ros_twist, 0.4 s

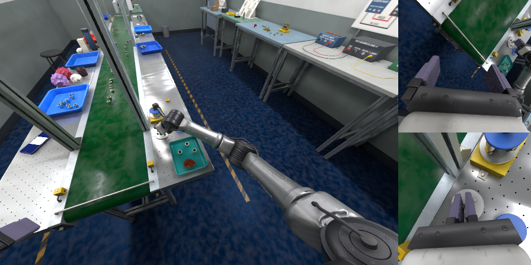R 734 -178 54, 67 24 -71, 33 -94 0, 8. L 457 271 229, 54 -22 -81, 21 -90 38, 94. Base. Head -38 50. Camera 221 -47 592, 50 -40 -77, -62 -79 0

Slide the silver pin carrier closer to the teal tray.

right_twist: {linear: {x: -0.067, y: -0.017, z: 0.024}, angular: {x: 0.01, y: -0.01, z: -0.12}}
right_gripper: {position: 0.000}
left_twist: {linear: {x: 0.000, y: 0.000, z: 0.000}, angular: {x: 0.00, y: 0.00, z: 0.00}}
left_gripper: {position: 0.094}
cmd_vel: {linear: {x: 0.000, y: 0.000}, angular: {z: 0.000}}
head: {pan: 0.00, tilt: 0.00}
